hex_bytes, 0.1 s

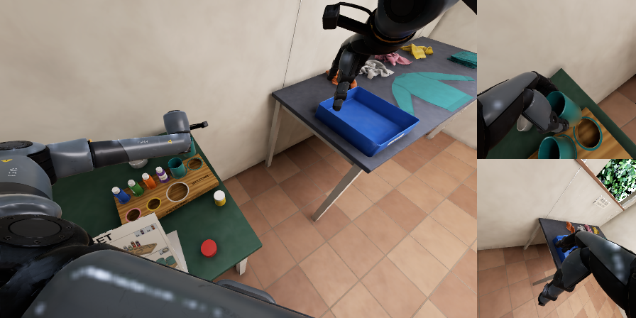R 220 235 382, 0 100 0, 28 0 96, 96, tips 17 -13 122, 29 106 123, 6 107 125, -18 107 121. L -226 595 557, 0 100 -1, 43 -1 -90, 53, tips 17 -11 124, 27 -81 125, 6 -80 125, -14 -42 57. Base. Head 16 52. Camera 732, 0 79 62, 100 0 0

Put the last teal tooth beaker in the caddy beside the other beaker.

80080080080080080000080080080080080080080080080080080080080A87A8307ED7F77DA9B8800800800800800800800800800800800800800800800800800
